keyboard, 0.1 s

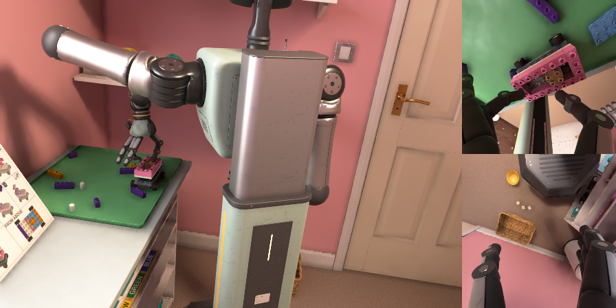R 137 709 1436, 0 100 0, -94 0 -33, 126, tips 0 -75 145, 23 74 147, 0 74 147, -23 74 147. L -251 607 1314, 14 98 -15, 70 1 72, 47, tips 0 35 139, 23 -101 130, 0 -29 135, -23 -101 131. Base. Camera 716, 3 39 92, 100 -9 0

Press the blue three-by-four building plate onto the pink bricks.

L> d1 w5 q8 x8 thumb 0 2 0 middle 0 -1 -1
